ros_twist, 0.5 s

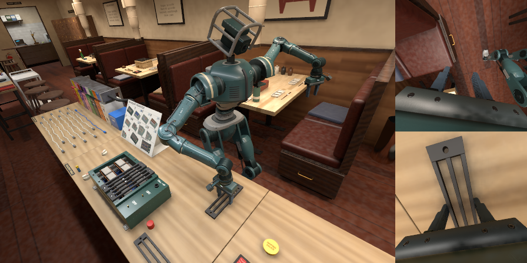R 409 -356 14, -1 0 -100, -97 -25 1, 58. L 222 536 240, -1 1 -100, -26 -97 0, 52. Base. Camera 914 -737 814, -74 40 -54, 52 85 -9

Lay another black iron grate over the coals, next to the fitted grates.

right_twist: {linear: {x: -0.106, y: -0.100, z: 0.117}, angular: {x: 0.00, y: 0.00, z: 0.00}}
right_gripper: {position: 0.049}
left_twist: {linear: {x: 0.000, y: 0.000, z: 0.000}, angular: {x: 0.00, y: 0.00, z: 0.00}}
left_gripper: {position: 0.052}
cmd_vel: {linear: {x: 0.000, y: 0.000}, angular: {z: 0.000}}
